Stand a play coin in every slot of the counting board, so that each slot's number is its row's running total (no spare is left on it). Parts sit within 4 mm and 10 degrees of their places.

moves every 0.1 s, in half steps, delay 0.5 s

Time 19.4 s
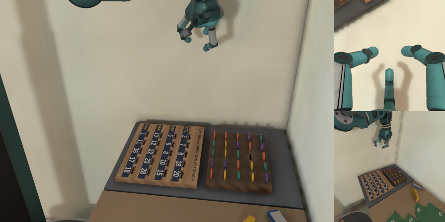C529 R523566479497582556453449572048t500469652i529517652m471517652e455521439

R508484482481468487500t500504500i496498500m504498500
R509484480481470487500t500504500i496498500m504498500
R511482479481470487500t500502500i496498500m504498500
R511484479481472489500t500504499i495497498m505497498
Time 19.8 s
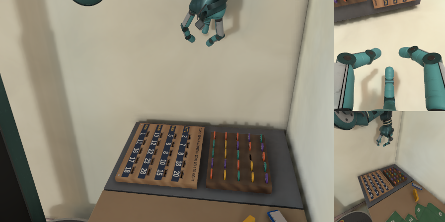C529 R524563475493589546432462563038t500475652i524514652m476514652e455520440

R508490486487482494500t500512495i485491493m515491493
Rt500501499i498499499m502499499
Rt500505498i493496497m507496497
Rt500493503i507504504m493504504
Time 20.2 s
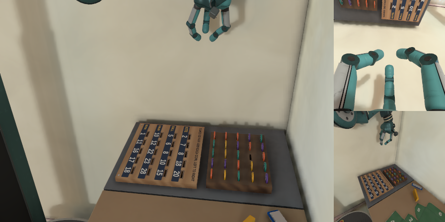C529 R526560471492595531416477549027t500480652i520512652m480512652e456519441

R499498497499498497500
R502490490492488494500
R505482483482478490500
R511478481478476490500
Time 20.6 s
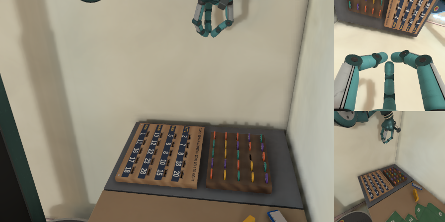C529 R528558468492597523410483541010t500486650i512507649m488507649e457518441

R513480481480476491500
R512484483484480493500
R509488484487484494500
R507490488491490496500
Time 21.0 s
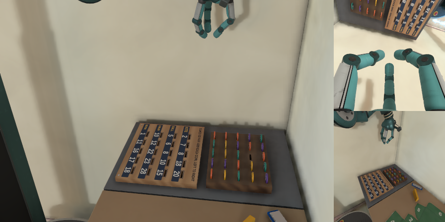C529 R528557467494598519408488536022t500481652i517510652m483510652e456519441

R506492492493494497500
R502496496
hold
hold
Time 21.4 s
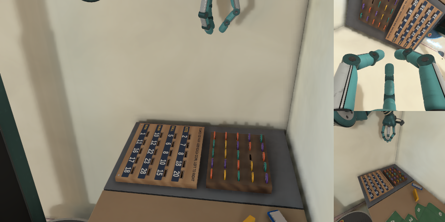C529 R531553462498600504402498522023t500481652i517510652m483510652e457518442

hold
R500502500
R500506500e500508500
R500514500e500516500
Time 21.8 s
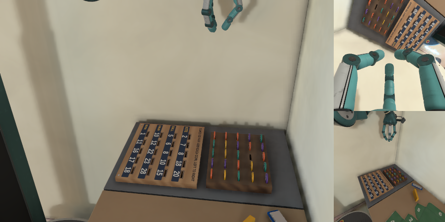C529 R532551461500600500402500518023t500481652i517510652m483510652e457518442

R500522500e500524500
R500530500e500530500
R500538500e500538500
R500544500e498542499
R500550500e498544499
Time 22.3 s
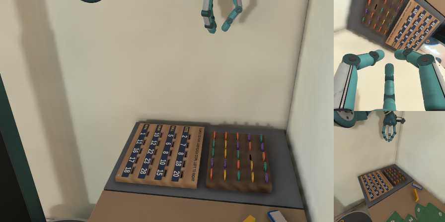C529 R532553461500600500402500518023t500481652i517510652m483510652e457519442

R500550500e496544498
R500544500e498542499
R500540500e500540500
R500540500e500540500
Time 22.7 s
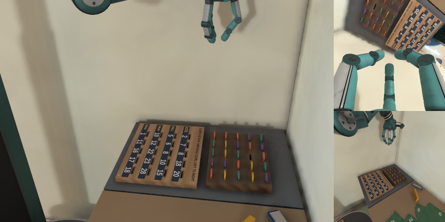C529 R532560461500600500402500518023t500481652i517510652m483510652e457525442

R500540500e500542500
R500542500e500544500
R500542500e500544500
R500544500e500544500
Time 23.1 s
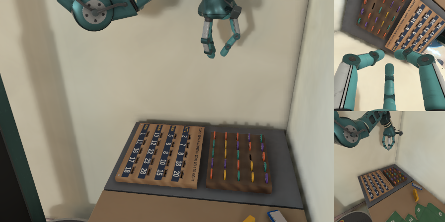C529 R532570461500600500402500518023t500481652i517510652m483510652e456534442

R500542500e500544500
R500542500e500544500
R500544500e500544500
R500542500e500542500
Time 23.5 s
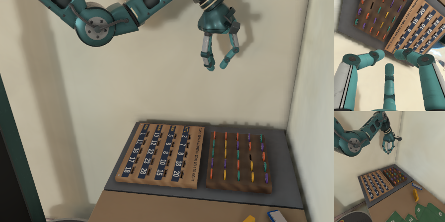C529 R532579461500600500402500518023t500481652i517510652m483510652e456544442

R500540500e500542500
R500542500e500542500
R500544500e498544499
R498542499e500544500
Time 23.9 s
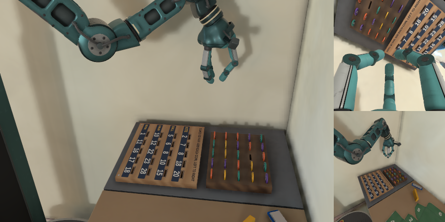C529 R532589461500600500402500518023t500481652i517510652m483510652e456553442

R498542499e500544500
R500544500e500544500
R500544500e500542500
R500540500e500540500
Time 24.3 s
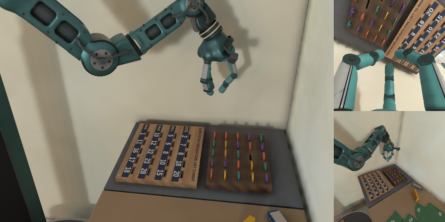C529 R532598461500600500402500518023t500481652i517510652m483510652e456562442

R500540500e500540500
R500540500e500540500
R500540500e500540500
R500540500e500540500
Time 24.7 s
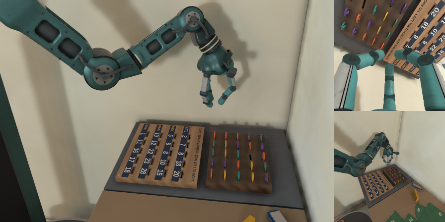C529 R532606461500600500402500518023t500481652i517510652m483510652e456572442

R500538500e500540500
R500538500e500540500
R500538500e500540500
R500538500e500540500
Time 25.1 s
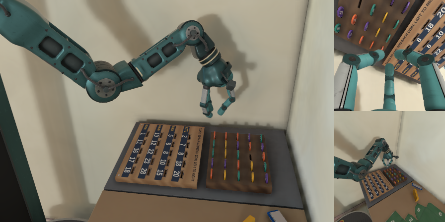C529 R532616461500600500402500518023t500481652i517510652m483510652e456581442

R501532498e502538501
R501524498e504534500
R500516500e502522501
Re500510500
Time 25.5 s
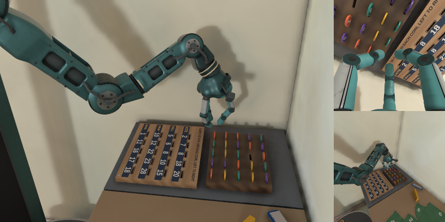C529 R532625461500600500402500518023t500481652i517510652m483510652e456589442

R500504500
hold
hold
hold
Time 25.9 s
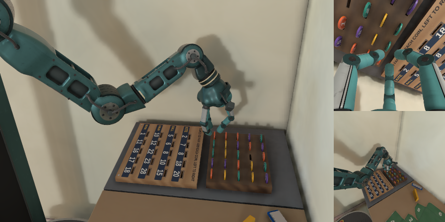C529 R532631461500600500402500518023t500481652i517510652m483510652e457597442

R500508500
R500514500
R500524500
R500534500
R500536500
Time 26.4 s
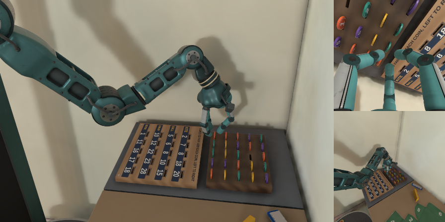C529 R532632461500600500402500518023t500481652i517510652m483510652e457599442

R500530500t500503500i498499500m502499500
R500526500t500505500i496498500m504498500
R500520500t500505500
R500512500t500505500i496497500m504497500
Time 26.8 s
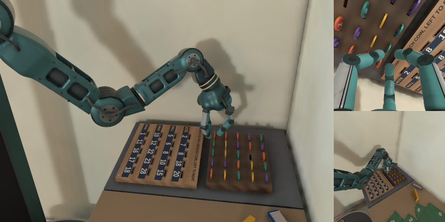C529 R532635461500600500402500518023t500481652i517510652m483510652e456599442

Rt500505500i496497500m504497500
Rt500505500i496497500m504497500
R500498500t500501500i495497500m505497500
R500492500t500503498i496497497m504497497
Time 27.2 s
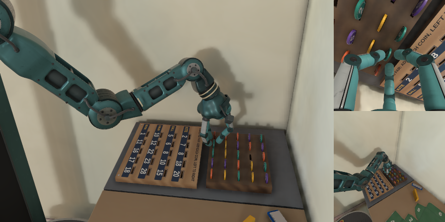C529 R532641461500600500402500518019t500483652i516509653m484509653e455601442

R500486500t500509495i489494493m511494493
R500478500t500515491i484491488m516491488
R497474501t500516491i484491489m516491489
R490468509
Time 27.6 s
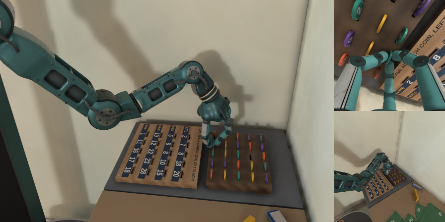C529 R532643461500600500402500518009t500488653i512507653m488507653e454601441

R478468521
R460476537501500498500
R443488549499500497500
R436502555
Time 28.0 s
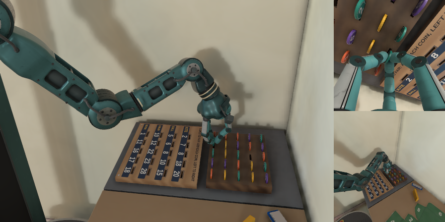C529 R532640461500600500402500518002t500488652i507504650m493504650e455600442

R442514553498500499500
R456526540
R474536524
R489534510
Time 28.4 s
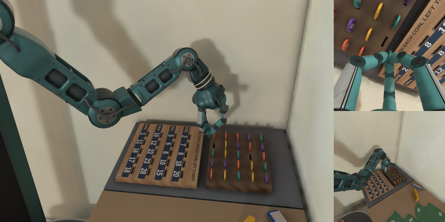C529 R527634465501600500402501518001t500488652i506504650m494504650e453601444

R497524503
hold
R500504500501500498500
R500500500
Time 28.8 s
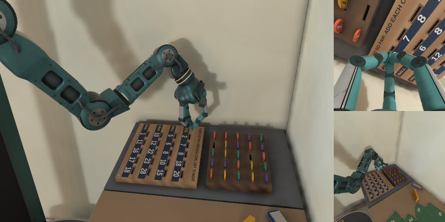C529 R515636476503600499402503518001t500488652i506504650m494504650e445605447

hold
R500500500
R500506500
R500514500
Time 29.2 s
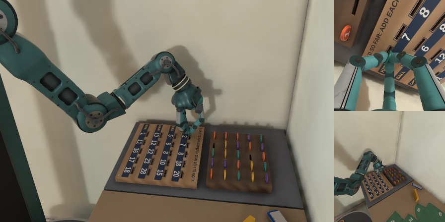C529 R513642477502600499402502518001t500488652i506504650m494504650e442606447

R500518500
R500516500
hold
R500502500
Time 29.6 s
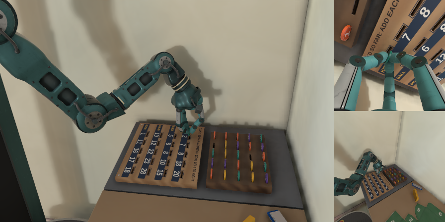C529 R513642477503600499402503518001t500488652i506504650m494504650e442607447

hold
hold
R500500500t500508496i493496496m507496496
R500502500t500499500i499500500m501500500
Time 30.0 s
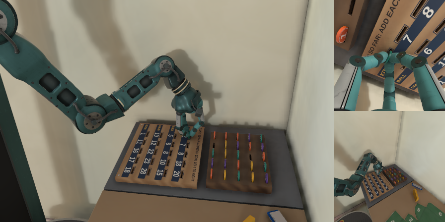C529 R513645477503600499402503518001t500488652i506504650m494504650e441607446

Ri501500500m499500500
Rt500499500i501501500m499501500
R500496500t500499499i502501499m498501499
R500490500t500498500i503501500m497501500
R500480500t500494500i507504501m493504501
R503472499t500495500i507504502m493504502
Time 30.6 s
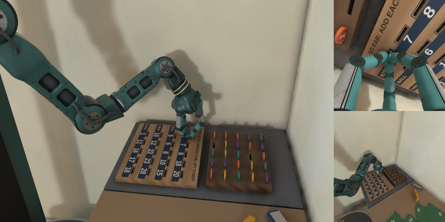C529 R514645477503600499402503518002t500487653i507504650m493504650e441607446

R511464494i506503502m494503502
R523460486
R548468475501500503500i502501501m498501501
R569482463
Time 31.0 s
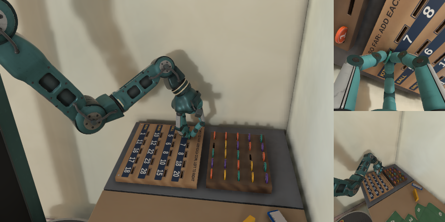C529 R513645477503600499402503518006t500485652i508505650m492505650e441607447

R584494454
R587498451499500502500
R584498454
R580500457502500501500
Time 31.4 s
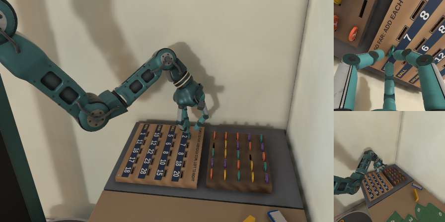C529 R515639476503600499402503518020t500480652i515509652m485509652e445605447

R569502463
R554504471
R534508482
R517510490
